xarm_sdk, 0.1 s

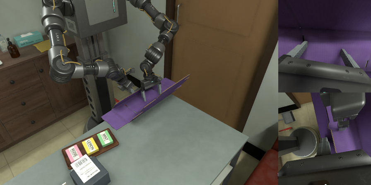R 396 -46 839, 6 47 -88, 100 -1 6, 0. L 478 47 797, 22 -4 -98, -18 -98 0, 110. Base. Camera 1193 -676 1609, -60 52 -61, 68 73 -5
right.set_servo_cartesian([395.5, -46.1, 839.0, 176.2, -28.1, 90.9])
right.set_gripper_position(0)
left.set_servo_cartesian([478.0, 47.4, 796.6, 180.0, -12.8, -10.1])
left.set_gripper_position(846)
base.move(0.0, 0.0, 0.0)

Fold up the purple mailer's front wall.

right.set_servo_cartesian([362.4, -45.0, 843.7, 166.6, -27.2, 95.4])
right.set_gripper_position(4)
left.set_servo_cartesian([476.2, 48.7, 787.7, 180.0, -12.3, -11.0])
left.set_gripper_position(849)
base.move(0.2, 0.0, 0.0)
